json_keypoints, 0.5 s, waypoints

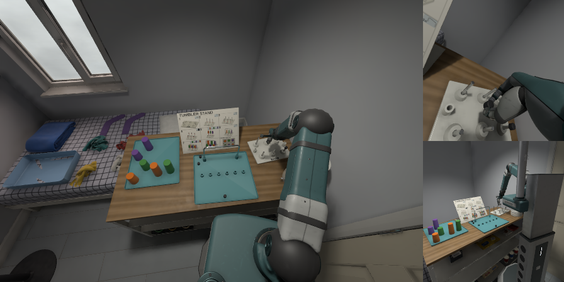R 703 -65 143, -1 0 -100, 99 -13 -1, 5, tips 15 32 124, 16 59 126, 7 45 62. Base. Camera 13 188 959, 60 12 -79, 20 -98 0
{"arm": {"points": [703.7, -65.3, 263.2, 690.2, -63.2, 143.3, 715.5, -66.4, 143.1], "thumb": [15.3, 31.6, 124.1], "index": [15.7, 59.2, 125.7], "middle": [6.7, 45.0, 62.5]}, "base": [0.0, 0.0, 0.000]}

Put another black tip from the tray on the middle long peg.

{"arm": {"points": [776.7, -84.9, 255.1, 766.9, -82.8, 135.1, 786.8, -85.5, 135.1], "thumb": [16.3, 41.8, 121.4], "index": [17.6, 48.9, 122.5], "middle": [6.7, 45.0, 62.3]}}
